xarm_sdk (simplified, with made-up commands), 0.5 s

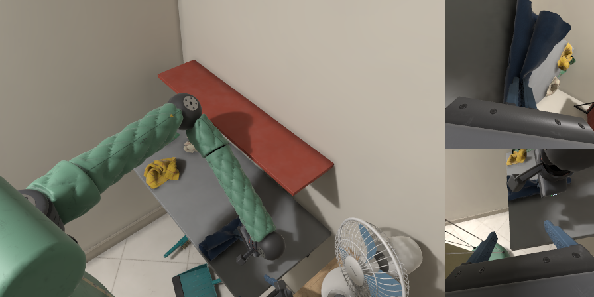R 535 -38 73, -5 85 -53, 100 6 0, 99. L 617 162 48, -4 74 -68, -4 68 74, 6. Base. Camera 208 -330 1164, 39 57 -72, 82 -57 0
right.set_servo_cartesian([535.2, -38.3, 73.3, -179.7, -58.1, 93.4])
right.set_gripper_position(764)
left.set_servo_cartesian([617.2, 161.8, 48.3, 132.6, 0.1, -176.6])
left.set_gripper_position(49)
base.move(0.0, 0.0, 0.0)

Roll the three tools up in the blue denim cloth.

right.set_servo_cartesian([535.9, -36.8, 73.0, -179.8, -58.1, 93.4])
left.set_servo_cartesian([617.0, 163.2, 48.5, 132.6, 0.1, -176.6])
left.set_gripper_position(38)
